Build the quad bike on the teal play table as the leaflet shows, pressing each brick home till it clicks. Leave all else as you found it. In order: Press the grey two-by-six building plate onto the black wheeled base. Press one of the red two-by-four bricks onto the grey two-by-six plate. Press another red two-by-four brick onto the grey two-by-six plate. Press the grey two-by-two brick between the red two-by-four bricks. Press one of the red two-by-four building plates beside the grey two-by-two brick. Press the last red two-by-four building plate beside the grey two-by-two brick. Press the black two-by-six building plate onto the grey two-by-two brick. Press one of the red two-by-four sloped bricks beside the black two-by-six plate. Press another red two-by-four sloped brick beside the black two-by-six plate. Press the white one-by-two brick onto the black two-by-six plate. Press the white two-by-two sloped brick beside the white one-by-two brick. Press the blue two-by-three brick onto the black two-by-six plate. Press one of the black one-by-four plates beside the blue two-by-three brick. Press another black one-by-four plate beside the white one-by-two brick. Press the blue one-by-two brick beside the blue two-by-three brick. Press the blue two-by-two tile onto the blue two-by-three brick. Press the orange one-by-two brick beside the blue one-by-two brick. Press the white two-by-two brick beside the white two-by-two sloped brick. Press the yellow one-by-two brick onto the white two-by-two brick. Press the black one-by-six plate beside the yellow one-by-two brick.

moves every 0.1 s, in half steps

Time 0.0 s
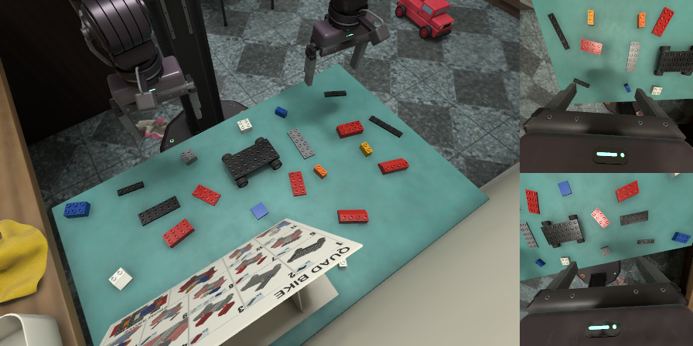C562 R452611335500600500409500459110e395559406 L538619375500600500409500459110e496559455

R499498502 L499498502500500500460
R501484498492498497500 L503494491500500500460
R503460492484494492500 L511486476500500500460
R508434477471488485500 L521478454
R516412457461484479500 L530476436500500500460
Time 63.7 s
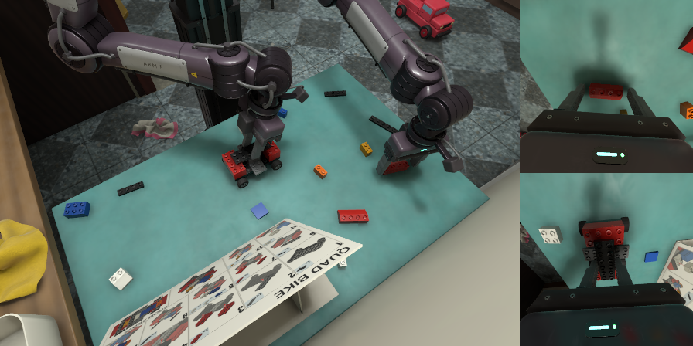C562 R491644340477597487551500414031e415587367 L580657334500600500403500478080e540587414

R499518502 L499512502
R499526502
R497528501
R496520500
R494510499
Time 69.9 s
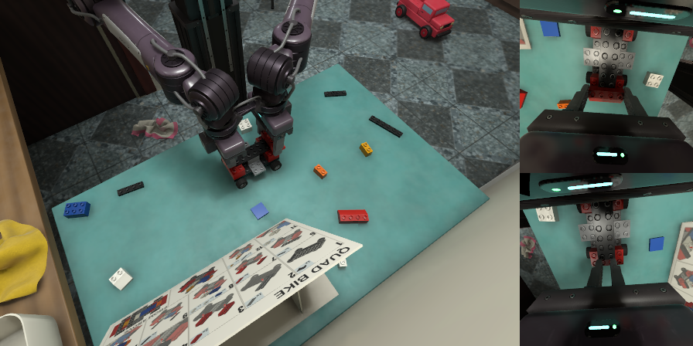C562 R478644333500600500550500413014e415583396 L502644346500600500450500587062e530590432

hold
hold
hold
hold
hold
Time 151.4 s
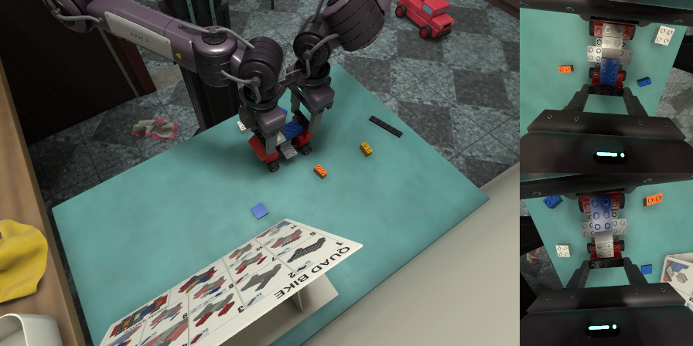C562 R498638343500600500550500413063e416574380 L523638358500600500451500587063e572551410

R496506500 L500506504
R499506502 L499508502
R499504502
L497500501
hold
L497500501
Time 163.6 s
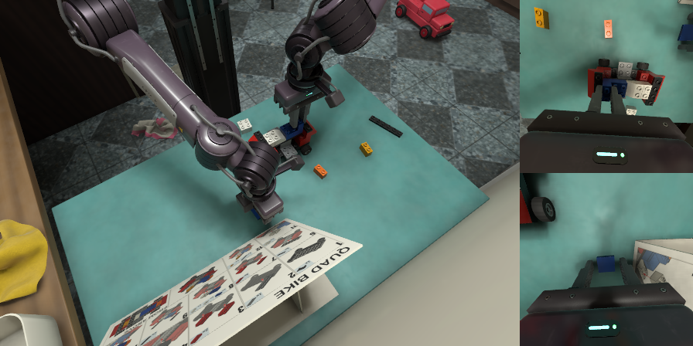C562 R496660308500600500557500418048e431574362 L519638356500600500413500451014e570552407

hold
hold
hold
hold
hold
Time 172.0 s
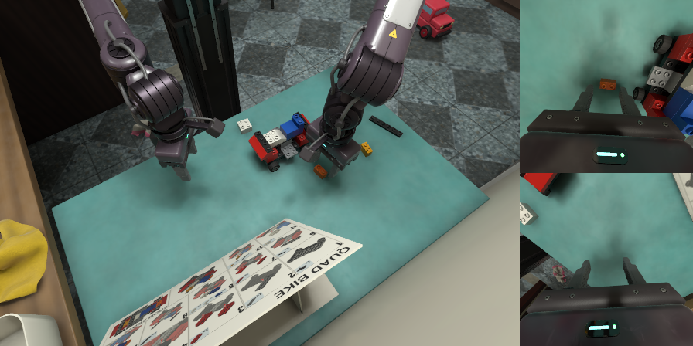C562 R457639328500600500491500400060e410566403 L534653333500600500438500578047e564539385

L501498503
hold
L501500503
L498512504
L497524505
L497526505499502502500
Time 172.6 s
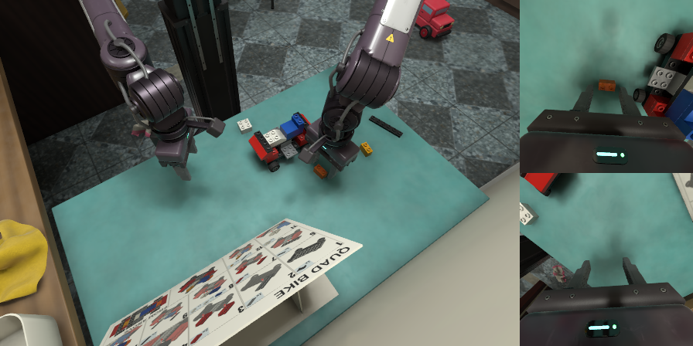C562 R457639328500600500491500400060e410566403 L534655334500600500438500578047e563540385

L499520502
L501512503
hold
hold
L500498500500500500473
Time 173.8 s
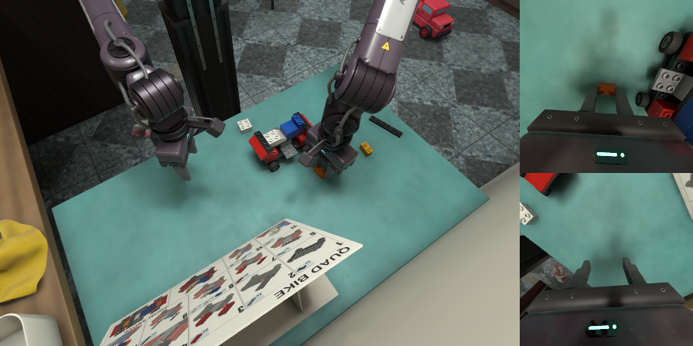C562 R457639328500600500491500400060e410566403 L534659334499600500438500579030e561542385

R522494510500490500460 L500478504
R547490518500476500460 L500454504500504500500
R573488528498460499460 L498430508500508500500
R594492537498448499500 L494414515500512500500
R604494543500442500500 L488406530500514500500e549450510
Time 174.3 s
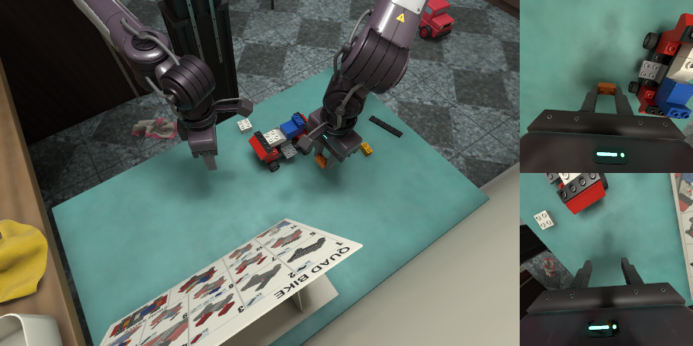C562 R472637334500600499519499402047e406569394 L534645335500600499443500582030e570535387

R608496544502444501467 L481408549500514500500
R601496541501458498500 L474426570503512499500
R586496535501476498500 L467448582503508499500
R561500526501490498500 L465474581
R537504515 L469496570500502500500
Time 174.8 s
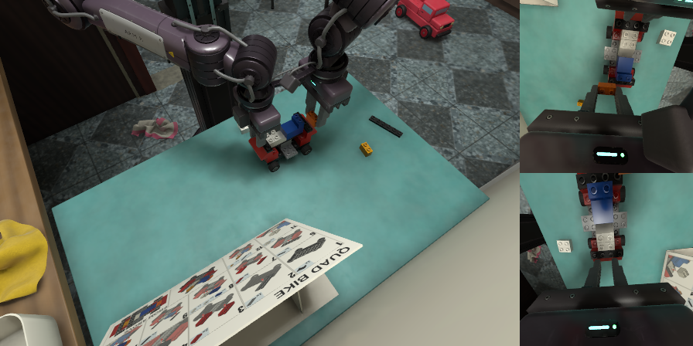C562 R496637343499600500550500413020e415574381 L527627353500600500450500587030e580528394

R517504507 L481516544
L491526520
L497518505
hold
hold
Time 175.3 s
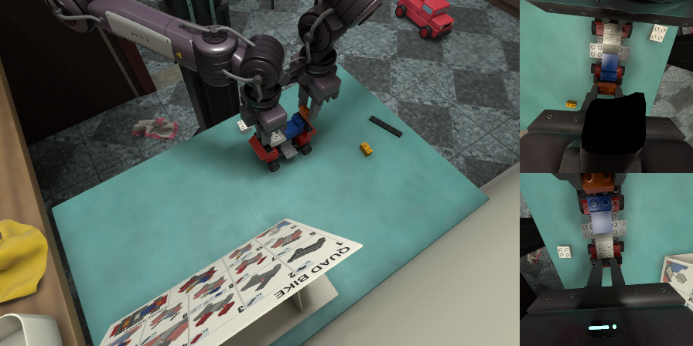C562 R499637344500600500549500413014e416574380 L524631359500600500451500587030e580531396

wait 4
L497500501
R497500501
L498500499
hold
hold
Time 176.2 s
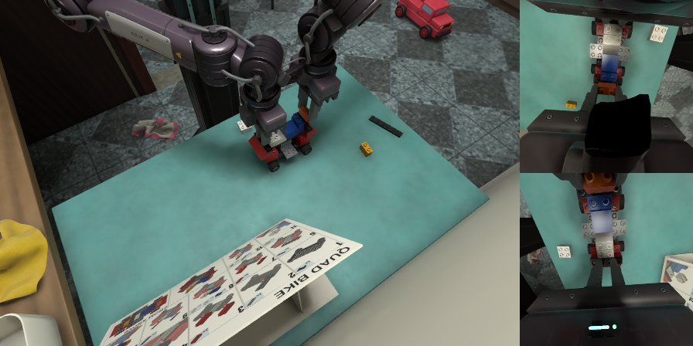C562 R498637344500600500549500413014e416574380 L524631358500600500451500587030e580531396

L499498502
hold
R498502504 L498500504
R497506505 L499504506
L499508506
L498512504
R497500501 L497518501e493502492
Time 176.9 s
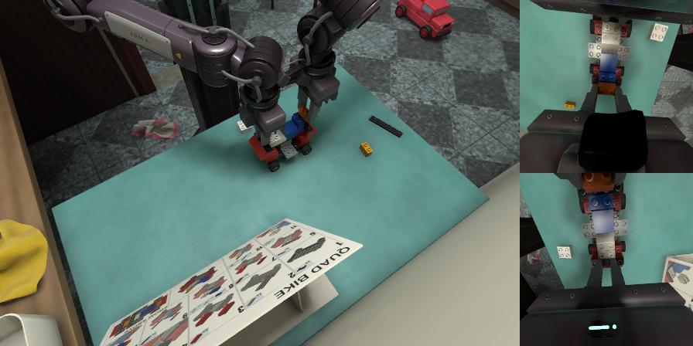C562 R498638344500600500549500413014e416574380 L524633359500600500451500587030e580532397

L497520501
L496516498
R499500502 L497510501
L499510502
L501518503
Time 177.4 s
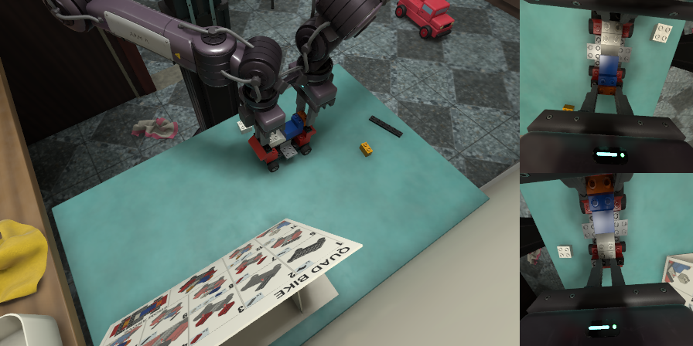C562 R498638345500600500549500413014e415574380 L523637359499600500451500587030e579533396

hold
hold
L503512504
L503508504
L503506504
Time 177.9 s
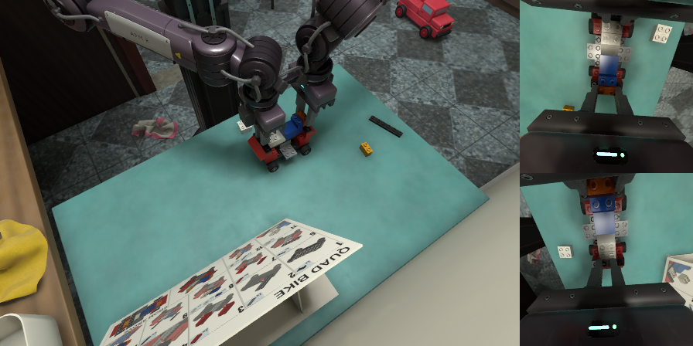C562 R498638345500600500549500413014e416574380 L523637359499600499451500587031e579533396

hold
hold
hold
L501492503
L501478503
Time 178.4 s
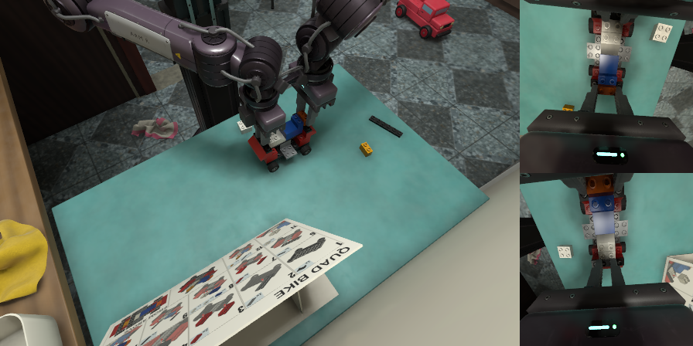C562 R498638345500600500549500413014e416574380 L524636359500600500451500587030e579533396

L499474502
L499482502
L497490501
hold
L499498502
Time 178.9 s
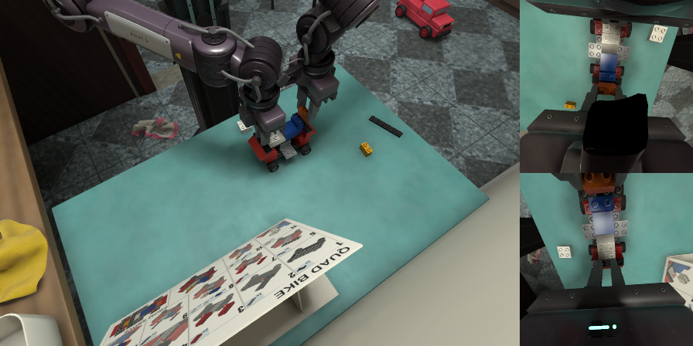C562 R498638344500600500549500413014e415574380 L524632359500600500451500587030e580531396

hold
hold
R497500501 L497500501
R494500499
L497504501
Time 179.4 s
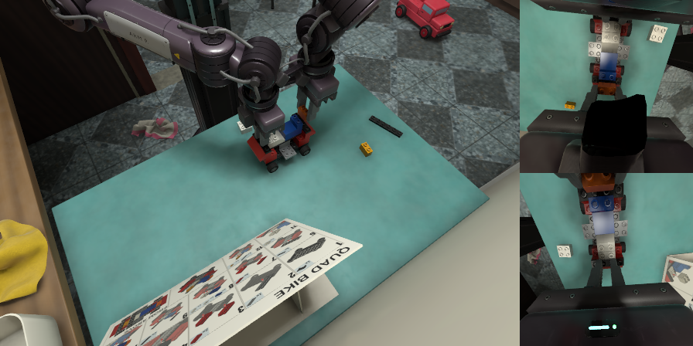C562 R497638344500600500549500413014e415574380 L523632359500600500451500587030e580531396

L497508501
L497516501
L497520501
L497516501
L497510501
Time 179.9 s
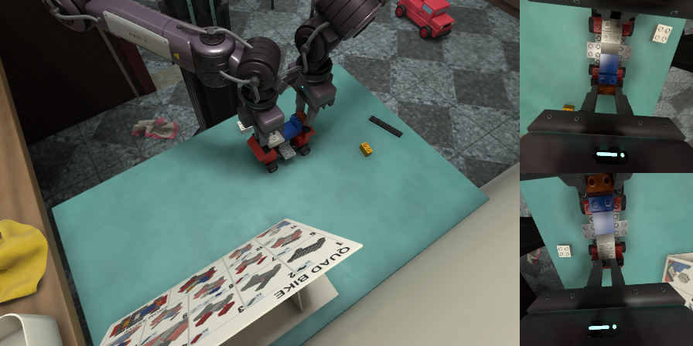C562 R497638344500600500549500413014e415574380 L523637359500600500451500587030e578533396

L497512501
L499516502
L503518504
hold
L504512505
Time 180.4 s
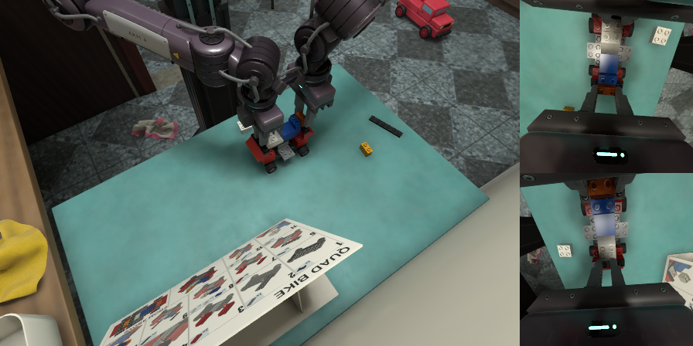C562 R497638344500600500549500413014e415574380 L522637358499600499451500587031e578533396

L504506505
hold
hold
hold
L501492503
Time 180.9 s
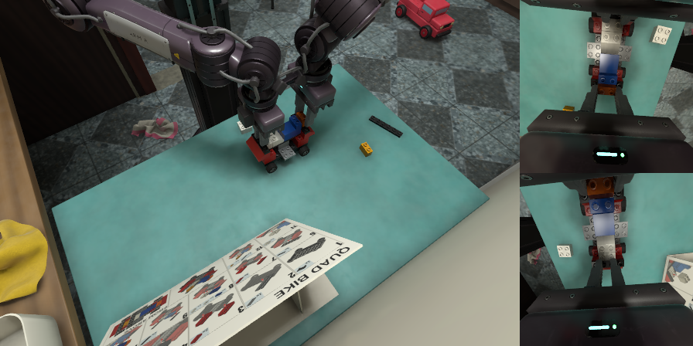C562 R497638344500600500549500413014e415574380 L523637358499600499451500587030e578534396

L503478504
L499474502
L499482502
L499490502
hold
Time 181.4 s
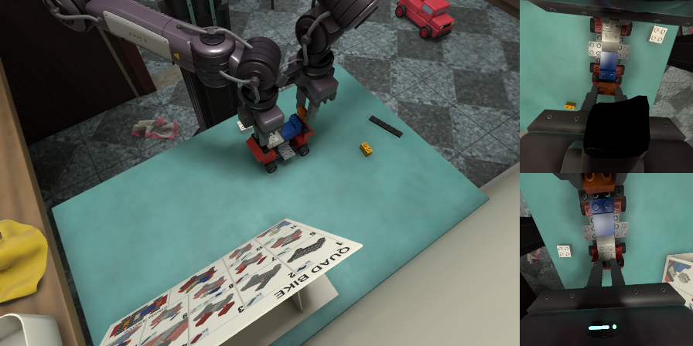C562 R497638344500600500549500413014e415574380 L523632359500600500451500587030e579532396

hold
hold
R495500497 L496500500501500498500
R491500495 L492498498502500496500
L494498499502500496500
hold
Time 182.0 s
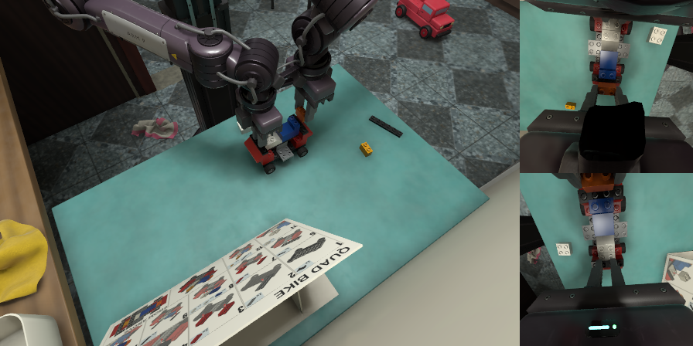C562 R496638343500600500549500413014e415574381 L522632358502600501451500587030e578532394

L499504502
L499510502
L497516501
L496520500e492504493
L497518501
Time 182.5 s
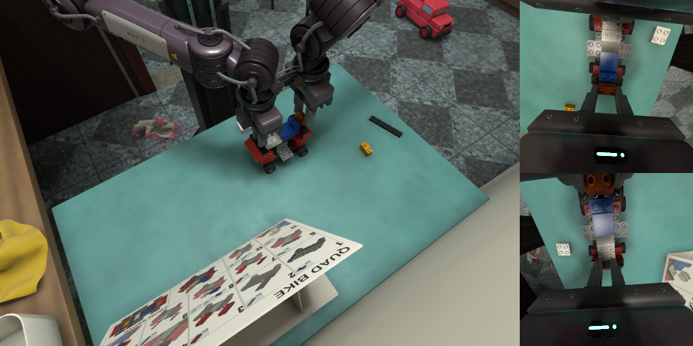C562 R496638344500600500549500413014e415574380 L522636358502600501451500587030e577533393

L498510499
L499512502
L501516503
L503518504
hold
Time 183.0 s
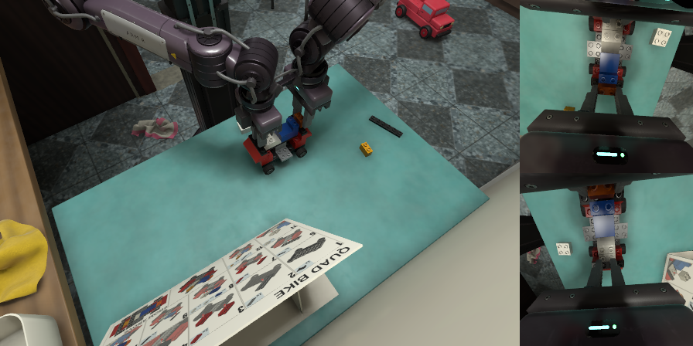C562 R496638344500600500549500413014e415573380 L521637357501600500451500587030e576534393

R500500500 L504512505
L504508505
L504506505
hold
hold
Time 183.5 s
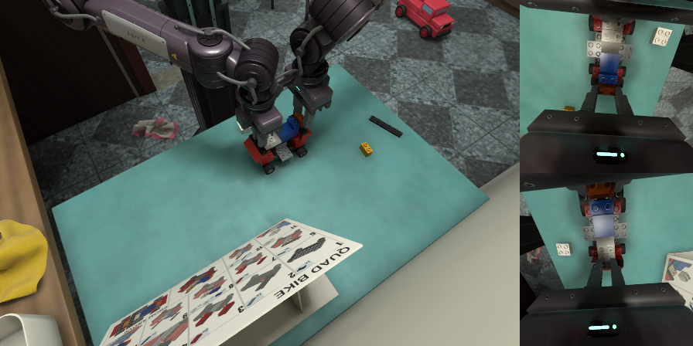C562 R496638343500600500549500413014e415574381 L522637358501600501451500587030e576534393

hold
hold
L501492503
L501480503
L499474502
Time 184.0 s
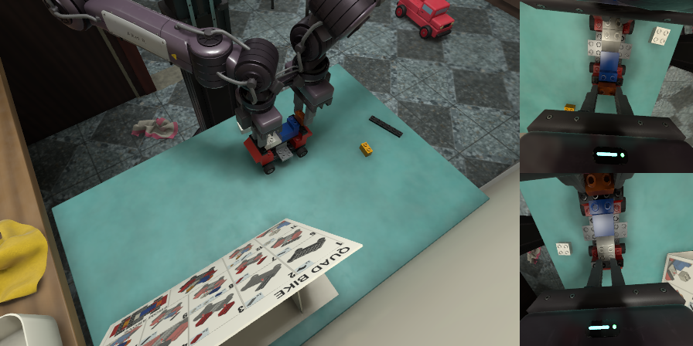C562 R496638343500600500549500413014e415574381 L522634358502600501451500587030e577533393

L499480502
hold
hold
hold
R494500499 L496498500
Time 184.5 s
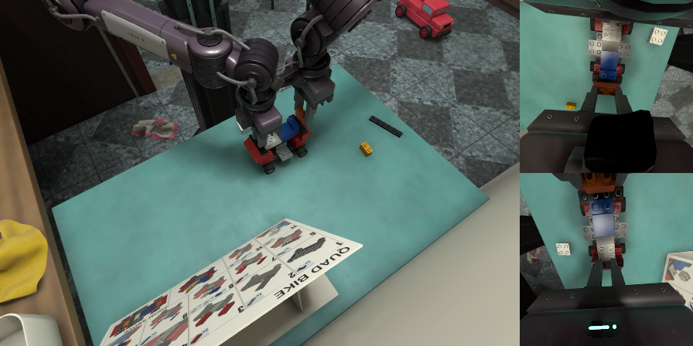C562 R496638343500600500549500413014e415574381 L522633358502600501451500587030e577532393

R490500497 L492498498
R492500498 L492498498
L496500500
L499504502
L501508503
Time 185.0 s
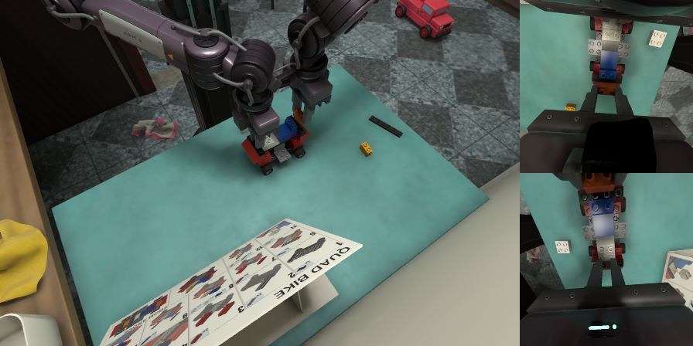C562 R495638343500600500549500413014e414573381 L521633357502600501451500587030e577532393

L499516502
L497522501
L497518501
L497510501
L497510501
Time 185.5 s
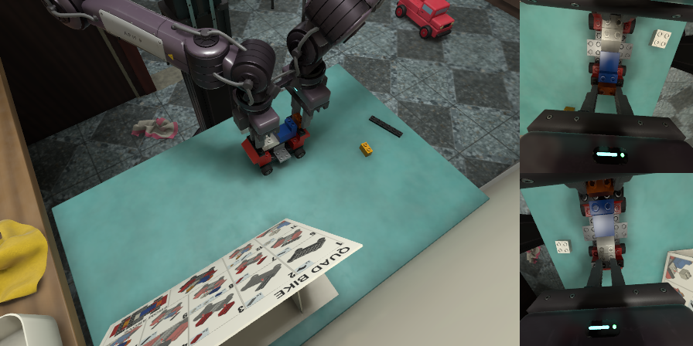C562 R495638343500600500549500413014e414573381 L520637357502600501451500587030e575534393

L499516502
L503518504
hold
L504512505
L503508504
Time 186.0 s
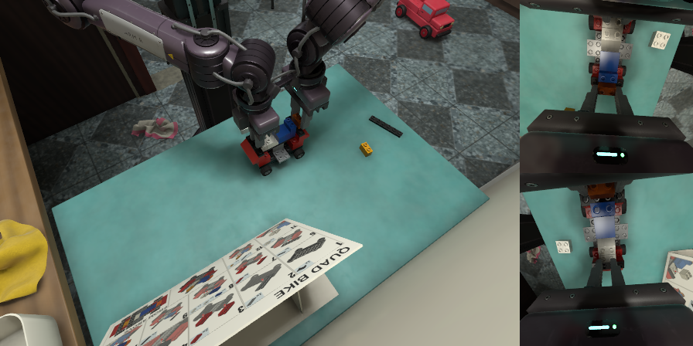C562 R495638343500600500549500413014e414573381 L520637357501600500451500587031e575534393

L503506504
hold
hold
hold
L503492504
L503478504
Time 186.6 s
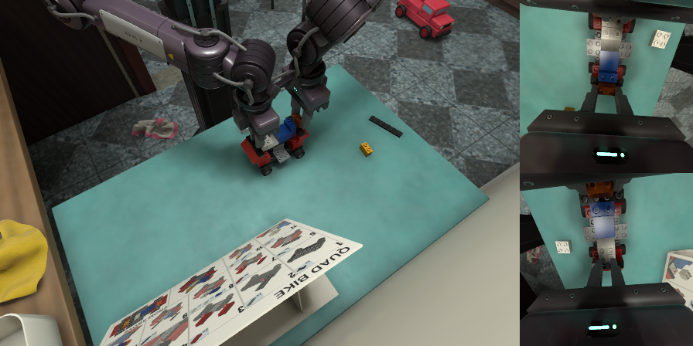C562 R495638343500600500549500413014e414573381 L521636357502600501451500587030e576534393

L498474499
L499482502
L498490504
hold
hold
